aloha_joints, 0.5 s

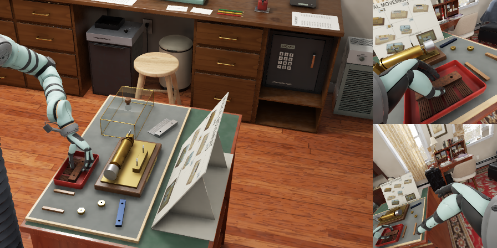R joints 18 71 -14 132 -109 38 -115, 410 -136 1079, -5 91 -41, 99 0 -10, 81, tips 13 -10 103, 18 89 104, 3 90 105. L joints -16 51 -12 132 33 -58 91, 349 293 836, 20 -46 -87, -92 -40 0, 27, tips 13 -19 105, 19 -57 105, 3 -60 106. Torso joints 274. Base. Camera 1328 -485 1894, -46 67 -58, 81 59 4
[-0.279, 0.897, -0.215, 2.298, 0.575, -1.006, 1.590, 0.33, 0.013, -0.019, 0.105, 0.019, -0.057, 0.105, 0.003, -0.060, 0.106, 0.311, 1.247, -0.245, 2.299, -1.910, 0.665, -2.005, 1.00, 0.013, -0.010, 0.103, 0.018, 0.089, 0.104, 0.003, 0.090, 0.105, 0.274, 0.000, 0.000, 0.000]

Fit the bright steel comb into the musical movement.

[-0.272, 0.932, -0.178, 2.365, 0.632, -1.096, 1.644, 0.43, 0.013, -0.015, 0.105, 0.018, -0.063, 0.105, 0.003, -0.063, 0.105, 0.309, 1.247, -0.244, 2.299, -1.909, 0.664, -2.007, 1.00, 0.013, -0.010, 0.103, 0.018, 0.089, 0.104, 0.003, 0.090, 0.105, 0.274, 0.000, 0.000, 0.000]
